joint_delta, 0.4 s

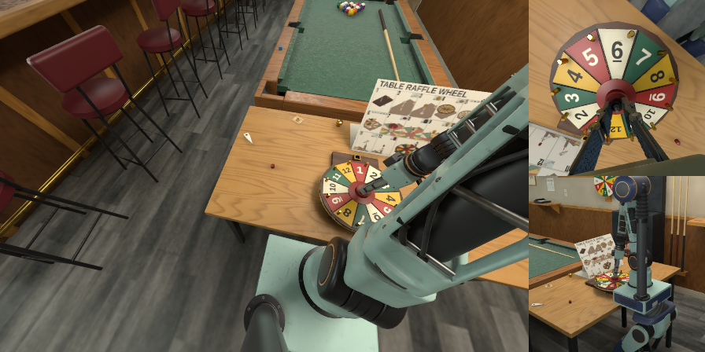R joints 10 13 -24 134 30 35 -104, 349 -136 112, 14 14 -98, -73 68 0, 23. Torso joints 339. Base. Camera -14 151 660, 50 12 -86, 24 -97 0

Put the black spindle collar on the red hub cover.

R501503502501503496497488 B500500500
